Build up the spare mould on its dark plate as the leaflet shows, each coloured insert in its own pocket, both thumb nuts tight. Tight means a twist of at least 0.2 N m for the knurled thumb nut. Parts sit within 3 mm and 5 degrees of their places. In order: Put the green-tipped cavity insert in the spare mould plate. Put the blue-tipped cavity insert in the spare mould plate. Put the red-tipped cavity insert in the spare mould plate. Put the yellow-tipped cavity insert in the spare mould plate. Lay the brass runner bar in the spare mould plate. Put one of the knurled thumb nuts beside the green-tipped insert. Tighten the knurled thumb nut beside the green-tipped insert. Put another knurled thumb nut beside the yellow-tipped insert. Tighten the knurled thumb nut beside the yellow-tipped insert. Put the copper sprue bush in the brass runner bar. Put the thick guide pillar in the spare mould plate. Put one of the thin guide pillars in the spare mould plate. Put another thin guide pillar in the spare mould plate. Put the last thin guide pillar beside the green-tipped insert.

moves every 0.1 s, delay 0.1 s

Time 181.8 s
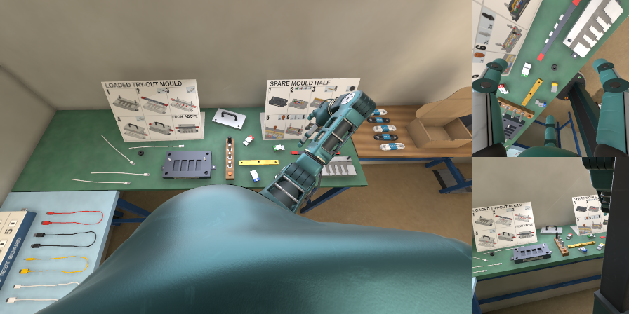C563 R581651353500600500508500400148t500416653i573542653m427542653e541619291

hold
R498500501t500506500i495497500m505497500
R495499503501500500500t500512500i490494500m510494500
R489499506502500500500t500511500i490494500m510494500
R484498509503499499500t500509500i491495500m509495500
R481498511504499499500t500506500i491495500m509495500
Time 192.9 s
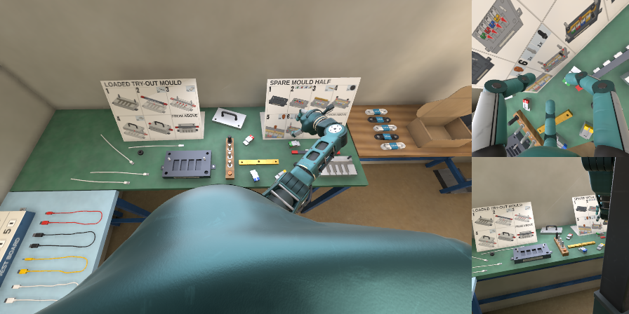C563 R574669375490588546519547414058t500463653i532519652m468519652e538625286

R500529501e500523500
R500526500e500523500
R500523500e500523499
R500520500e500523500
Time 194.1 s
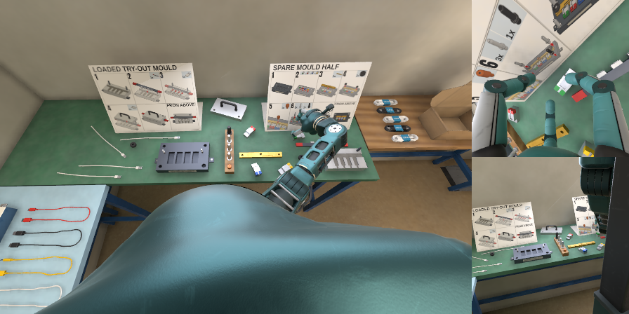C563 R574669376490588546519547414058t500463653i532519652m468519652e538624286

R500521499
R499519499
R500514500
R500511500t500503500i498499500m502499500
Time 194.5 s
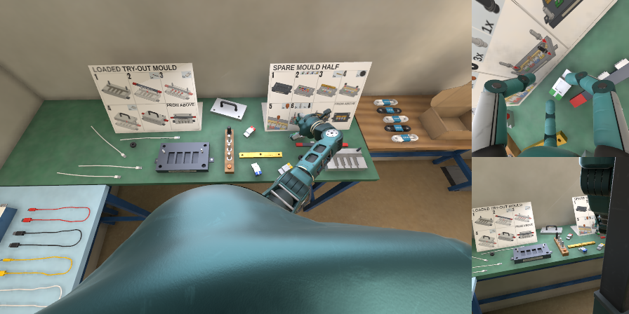C563 R574677375490588546519547414058t500463653i532519652m468519652e538624286

R500506500t500509500i493496500m507496500
R499504500t500513500i490494501m510494500
R499504500t500506500i491495501m510494500
Rt500505500i501501501m499500500
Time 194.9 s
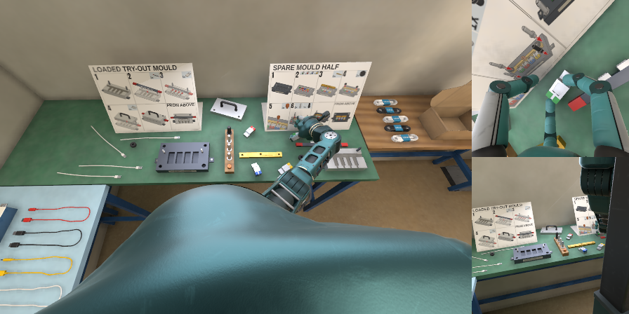C563 R574678376491588546519547414042t500473653i526515653m472516653e538624287

R499503501499500501500t500505498i493496497m509495496
R499504501t500514494i482490491m520488490
Rt500520489i472484484m530483483
Rt500519489i469482481m533481480
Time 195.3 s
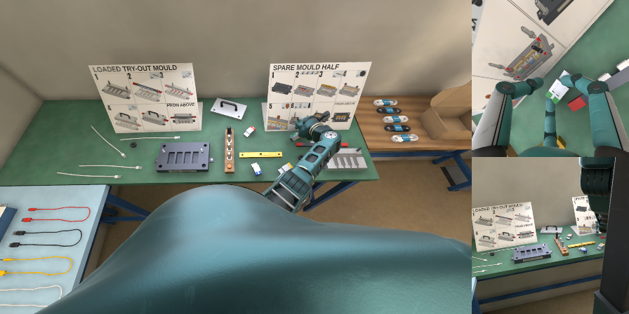C563 R575678376491588546518547414033t500484649i524514651m473515652e538624287

Rt500510494
R499501500t500502499i470483482m532481481
R499499500t500497502i471483483m531482482
R499496500t500497502i472484484m530482483
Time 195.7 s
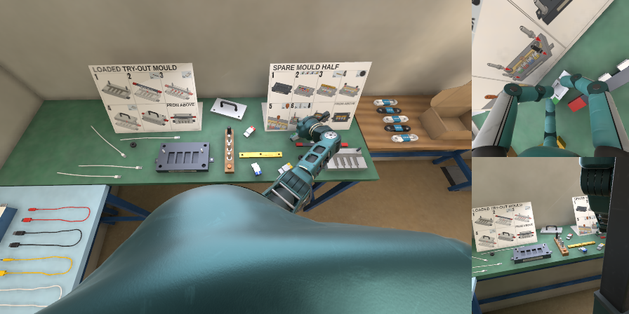C563 R574679375490588546518547413024t500497642i524514651m474515652e538624287

R499491500t500497502i473484485m530483484
R500487500
R500487500m529483484
R500489500
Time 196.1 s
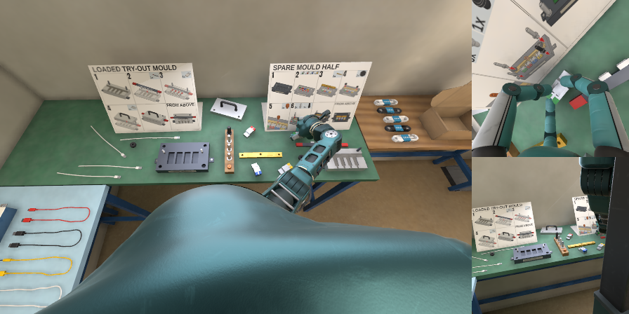C563 R574675375490588546518547413026t500494643i524514651m474515652e538624286

R500492500i473485486m529483485
R500495500
hold
Rm528484485
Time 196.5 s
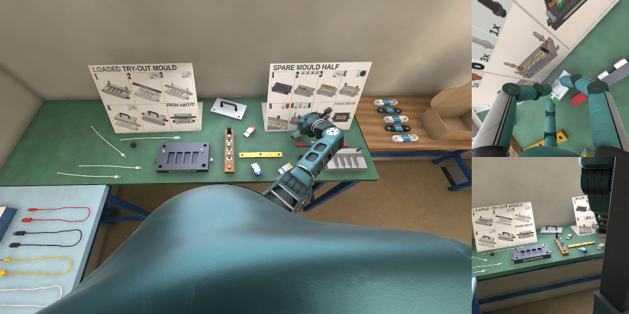C563 R574673375490588546518547414026t500494643i524514651m474515652e537624286

Ri474485486
hold
Rt500499501m527484486
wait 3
R499495499i475485487
R499489499500499499500m527485486
R497481499499498499500t500499500i475486487
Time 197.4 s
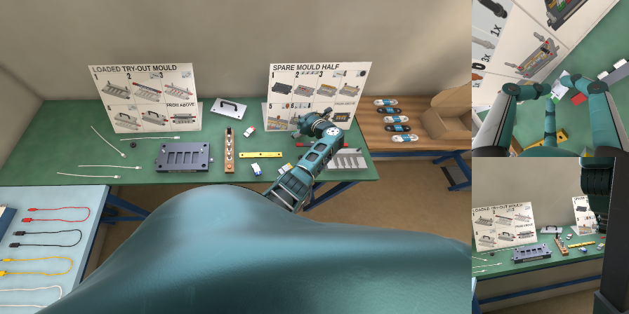C563 R574671375490588546519547414027t500493644i525514651m474515652e537625286

R493475499499497499500
R484470497499495498500
R474470494498494496500
R462473491497493495500t500501499i474485486m528484485
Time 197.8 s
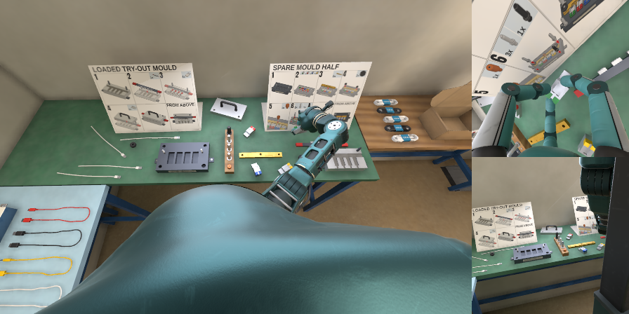C563 R570662374490589544524545414028t500492644i525514651m474515652e534627285

R453480489496491494500t500502499i473485485
R447487488496490492500m529483484
R445492488496489491500i473484485
R444496487497488491500
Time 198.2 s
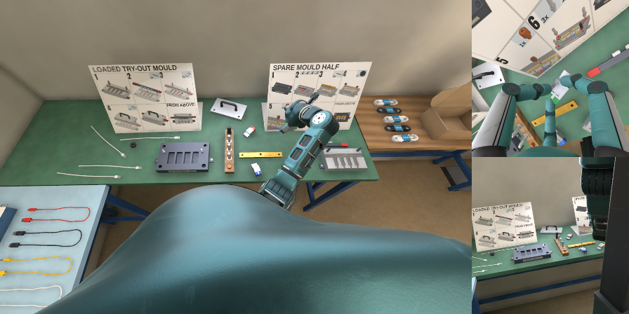C563 R548654369495592538541536416026t500494643i524514651m474515652e524633283

R445498487498487491500m528484485
R445499487498487491500t500499501i474485486
R445499487498487491500
R444499487499486492500
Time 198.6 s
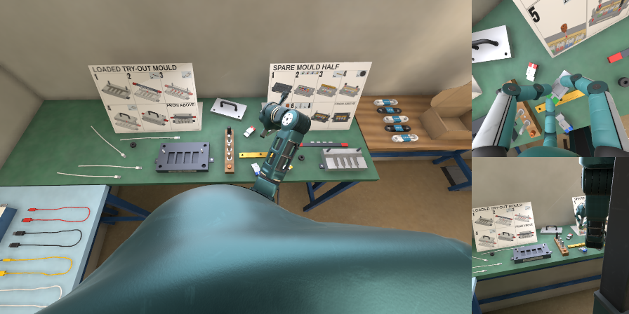C563 R528654365501594535558529423027t500493644i524514651m474515652e512638278

R445499487500485493500m527484486
R445499487500484495500i475485487
R446499487500484496500t500499500m527485486
R446499487499484499500i475486487
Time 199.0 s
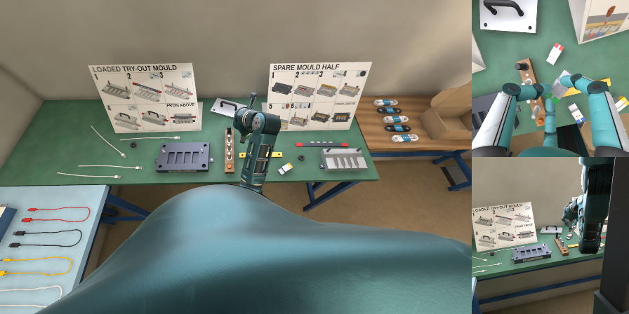C563 R503654359502593536577521440027t500493644i524514651m474515652e504641274

R447498487499484501500
R447498487497483504500
R446498488496483505500t500501499i474485486m528484485
R447499488495483507500
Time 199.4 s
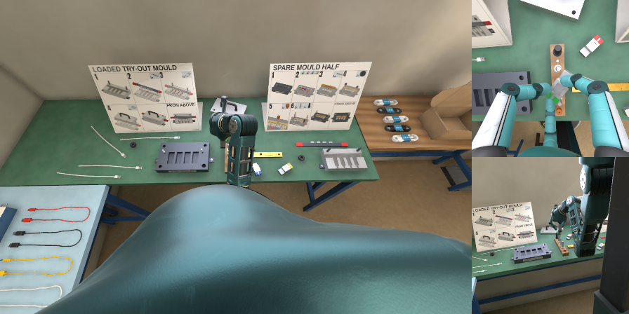C563 R483653354492594532587522456027t500492644i525514651m474515652e499641274

R448499488495483508500i473485486
R449499488494484509500t500501500i472484485m529483484
R448498489494484510500t500502499i472484484m530483483
R447499488494484510500t500501500
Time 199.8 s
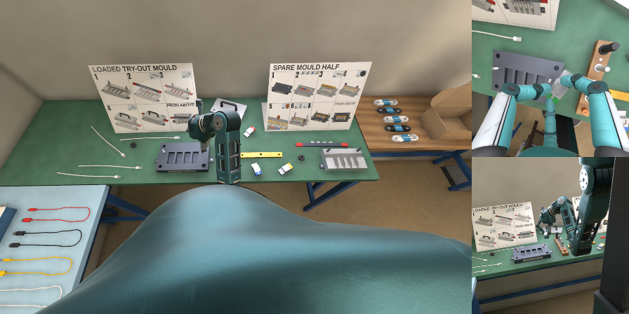C563 R461653349476595522592529475026t500493643i524514651m474515652e495640278

R447500488494485510500i472484485m529483484
R448503488495487509500t500499501i473485485m528484485
R450507489496488508500i474485486
R455513490497490507500
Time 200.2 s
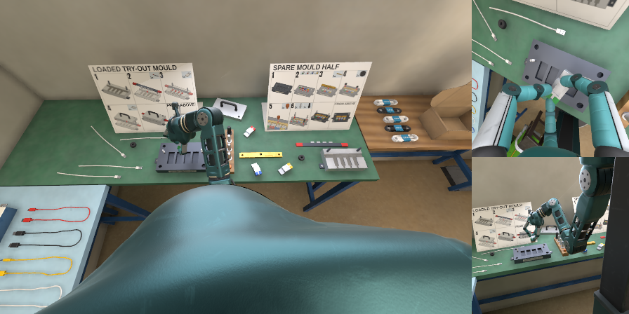C563 R439654344461592508591540491026t500494644i524514651m474515652e490638280

R463517492498492505500t500499501m527484486
R475523494499494504500i475485487
R485525497499496503500m526485486
R494522498500497502500t500499500i476486487m526485487
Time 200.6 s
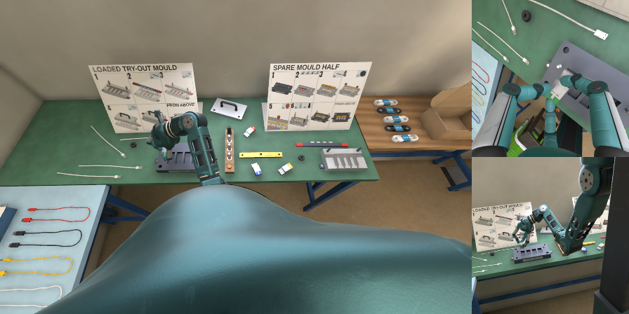C563 R425662340455589500589545500027t500493645i525514652m474515652e487638280

R499516499i476486488m525485487
R501511500t500499500i477486488
R501507500i476486487m526485487
R501503500500500500500t500501500i475486487m527485486
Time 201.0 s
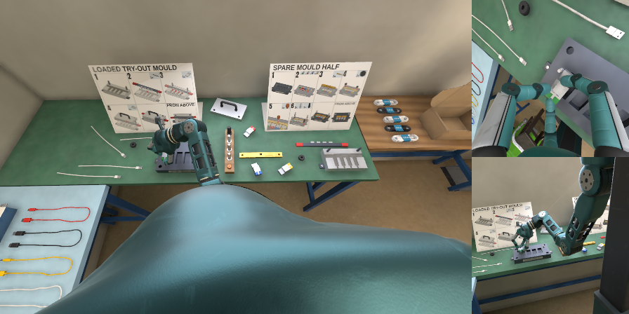C563 R424669340453589500588547502028t500492645i525514652m474515652e487639279

R500501500
Ri474485486
hold
R501499500t500499500i475486487
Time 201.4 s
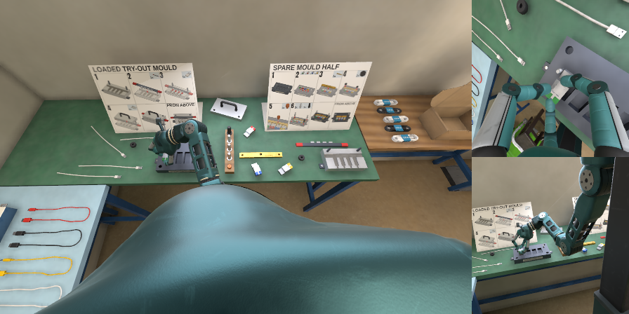C563 R424670340453589499588547502028t500492645i525514652m474515652e487639279

Rm526485487
Ri476486488m525485487
R502500500i476486487m526485487
R504500499i475486487m526485486
R505500499t500501500m527485486
R504500499501500500500
R504500499
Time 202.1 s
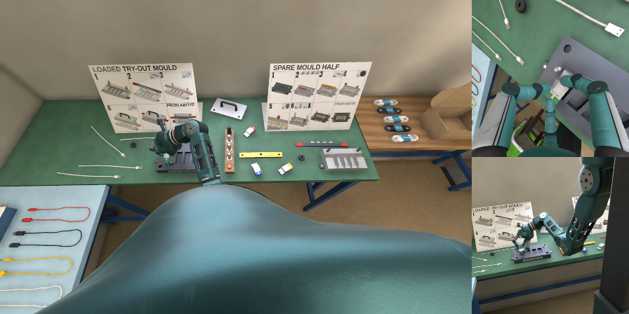C563 R426670340453588500588547502027t500493645i525514652m474515652e487639278

R504500499
R503500499t500499500
Ri476486487m526485487
R501502500i476486488m525485487
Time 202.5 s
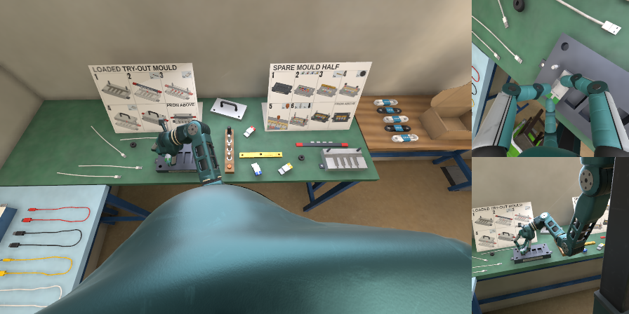C563 R427670340453588500588547502027t500492645i525514652m474515652e488639278

R500504500i475486487m526485487
R500505500t500501500m527485486
R500505499
R501505499
